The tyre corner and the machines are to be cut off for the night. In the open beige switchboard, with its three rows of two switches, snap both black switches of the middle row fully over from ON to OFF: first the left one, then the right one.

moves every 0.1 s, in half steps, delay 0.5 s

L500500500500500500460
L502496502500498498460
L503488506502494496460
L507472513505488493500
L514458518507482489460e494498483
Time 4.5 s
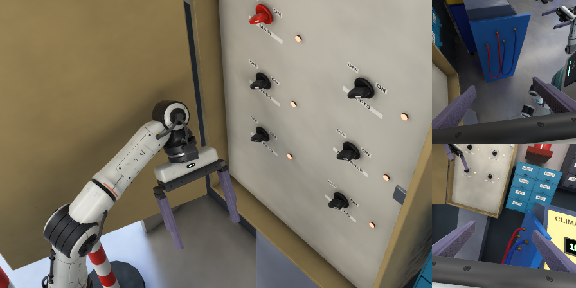C558 R467889254564507577577490437128e391948224 L480849412525573437415485449128e415815398

L517444524510476483460e499500476
L519436528510472481460e497500475
L517430530510470481480e494500479
L514428532510470479500e494500479
L510422533509470479500e496502483
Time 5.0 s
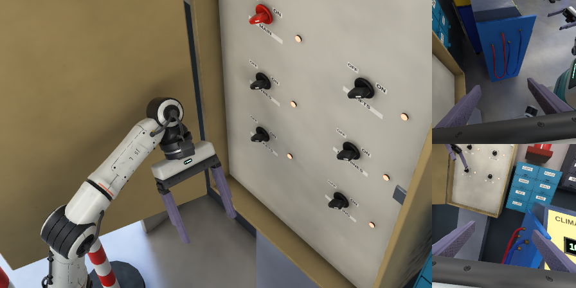C558 R467889254564507577577490437128e391948224 L481844414535573442420491441087e414815396

L506412533509470477500e495500487
L500404536509468475500e495500489
L492396535507468475500e495500495
L484396532505470474500e494498503
L479402528503476476500e495498511
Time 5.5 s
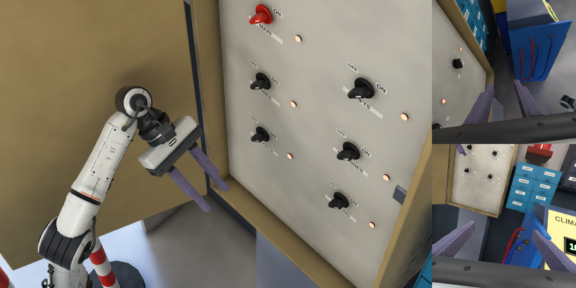C558 R467889254564507577577490437128e391948224 L485824423562569462439511421046e413815391

L477414524500480480500e496498520
L475426521498484482500e497498524
L474434519498486484500e497496526
L474438517498488486500e496498534
L474442517497490488500e495498540
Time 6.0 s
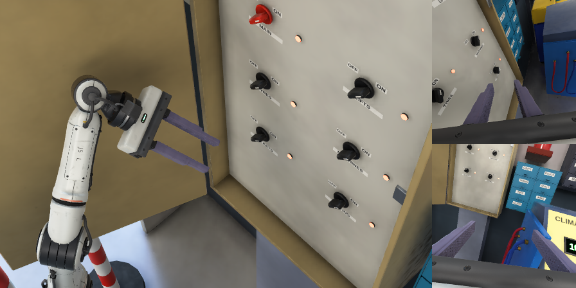C558 R467889254564507577577490437128e391948224 L482796432583554487468527409046e412814391

L474448517495490489500e495500544
L476454517495490489500e493502543
L480460516499490492500e492504547
L488472521501486494500e493506541
L498486534502480498500e500504516
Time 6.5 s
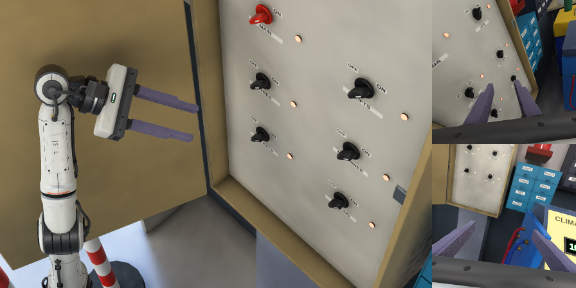C558 R467889254564507577577490437128e391948224 L475778437591542498484529406046e411814400

L508496539506476499500e522502484
L518510536512476501500
L529526532514478502500
L535536532518478502500
L536542532520478502500
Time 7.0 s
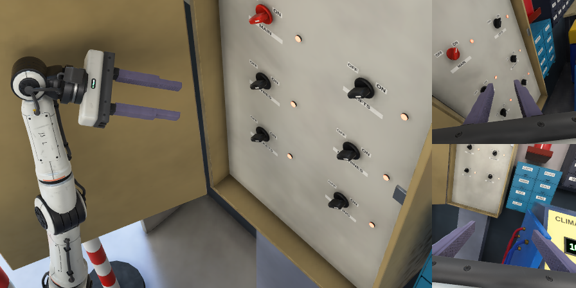C558 R467889254564507577577490437128e391948224 L471769443592537511499529404046e409815410

L540546533522478503500
L542548533526476501500
L542548533529476497500
L541548531529478493500
L538548533531480492500
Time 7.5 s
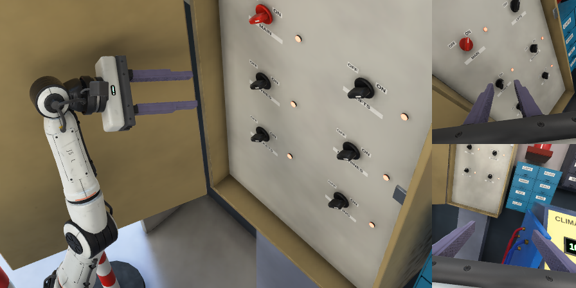C558 R467889254564507577577490437128e391948224 L478776452587534535519543412046e429820396

L535544530531480490500e581598481
L527536523527484489500e572598502
L520526516521488490500e553580512
L511516511513492493500e533554512
L505508507506496497500e517530510
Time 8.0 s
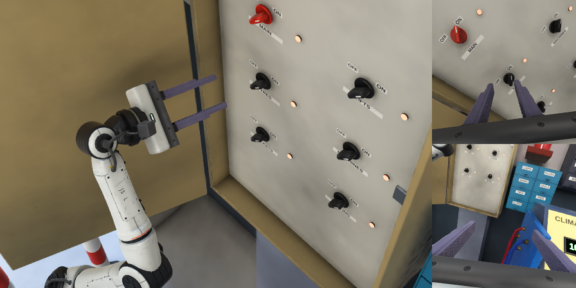C558 R467889254564507577577490437128e391948224 L490789461579517559537563432046e454840382

L502504502
hold
hold
L510504503
L521508507
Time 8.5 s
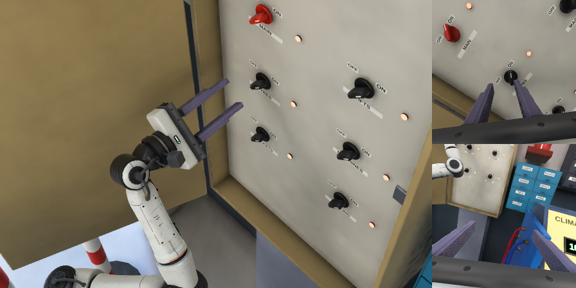C558 R467889254564507577577490437128e391948225 L495796465572500569549571449046e467859384

L533512512
L539514515
L538512521
L535506524
L531502524
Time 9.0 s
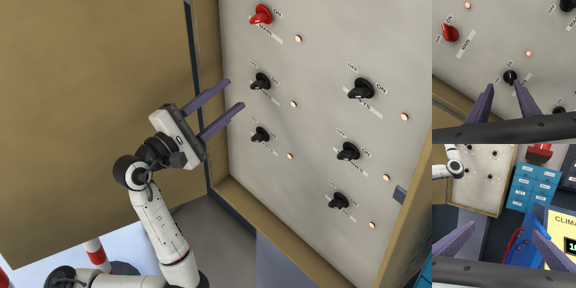C558 R467889254564507577577490437128e391948224 L497796466573500569549571449046e468860384

L526502521500500500460
L515502514500500500460
L507500507500500500460
hold
hold
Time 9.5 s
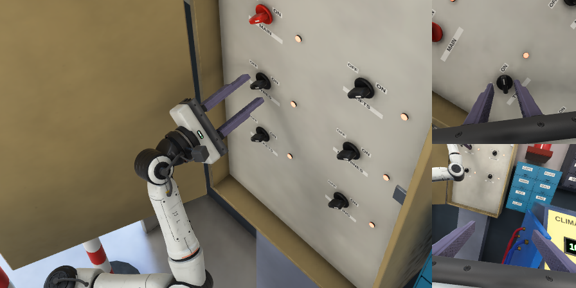C558 R467889254564507577577490437128e391948224 L507799472572500569549571449046e469863388

L500500500500500498471
hold
hold
hold
hold
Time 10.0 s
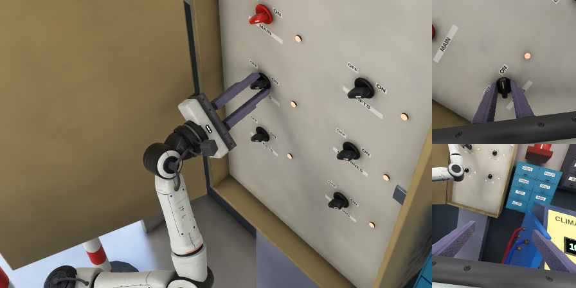C558 R467889254564507577577490437128e391948224 L509799474572500569549571449012e470863389

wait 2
L500500500482500482500
L500500500460500461500
L500500500440500443500
L500500500427500431500
L500500500422500426500
L500500500422500425500e493492487
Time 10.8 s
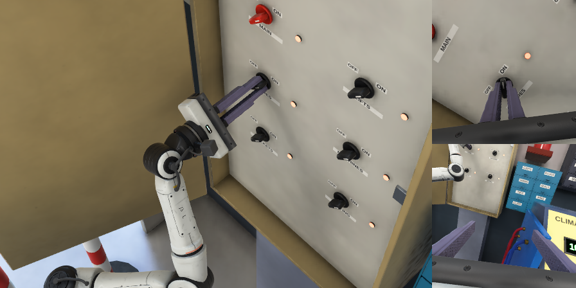C558 R467889254564507577577490437128e391948224 L509799474572500569550569448012e470863388

L500500498424500427500e497498494
L500500498429500433500e502502502
L500500498444500447500
L502500498460500461500
L502500498478500479500
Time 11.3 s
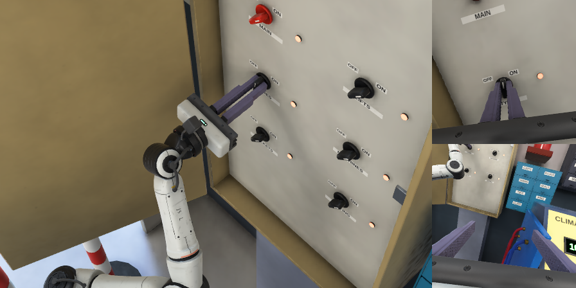C558 R467889254564507577577490437128e391948224 L509799474572500569569492428012e467859382

hold
hold
L502500498498500498534
hold
hold
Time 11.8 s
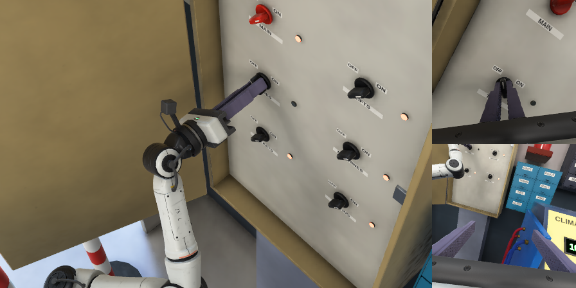C558 R466889254564507577577490437128e391948224 L509799474573500569549429449012e466858381

hold
hold
hold
L498500498e504504504
L489500489e505510507
L481500476504500502500e509518507
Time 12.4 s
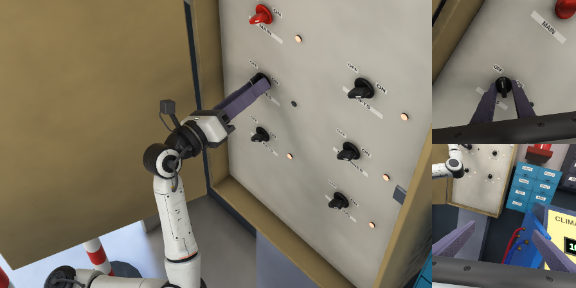C558 R467889254564507577577490437128e391948224 L509799474573500569548428449046e466858381

L484498446520500518500e515532506
L495498421538500537500e519544508
L519502408551500548500e517548506
L541502406558500555500e511540493
L559500404560500557500e506532485
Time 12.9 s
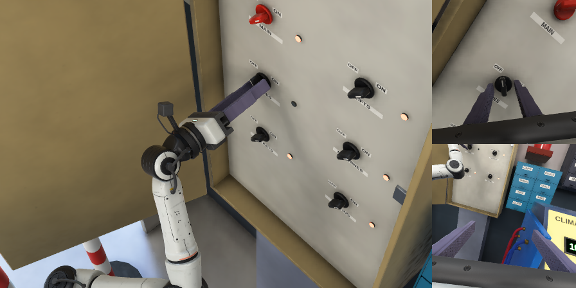C558 R467889254564507577577490437128e391948224 L507799471573500569548429449046e467861382

L567500407560500557500
L574500414560502557500
L580500419560502557500
L583500429558502555500
L585500445553502548500
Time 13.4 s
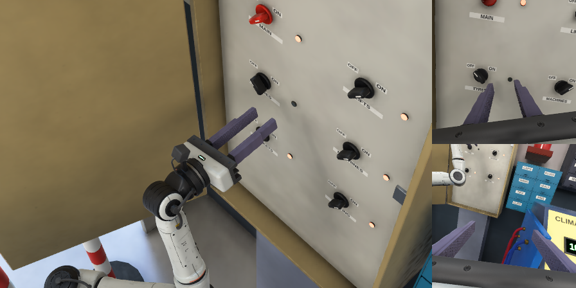C558 R467889254564507577577490437128e391948224 L514799446572500569568486428046e471872381

L579500475538502535500
L570500500524502523500
L554498518511502511500
L539498525504502500460
L524498521500502498460
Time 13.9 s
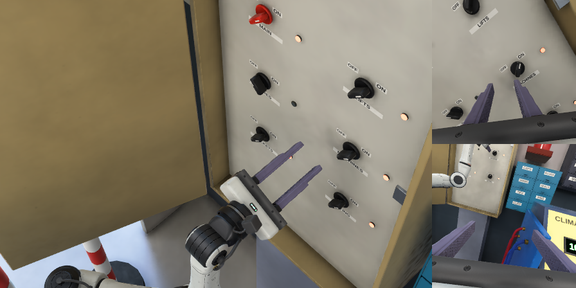C558 R467889254564507577577490437128e391948225 L536799426572500569556559441046e471872380

L515500512500502500460
L505498505
L500500502498500498471
L500500502
hold
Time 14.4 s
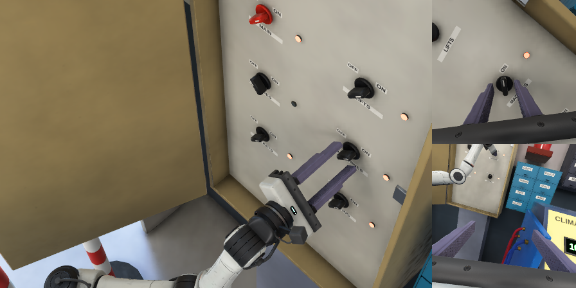C558 R467889254564507577577490437128e391948225 L550799429572500569548571449046e471868384

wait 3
L500500502480500482500
L500500502458500463500e498498500
L500500502440500445500
L500500502427500431500
L500500500420500426500
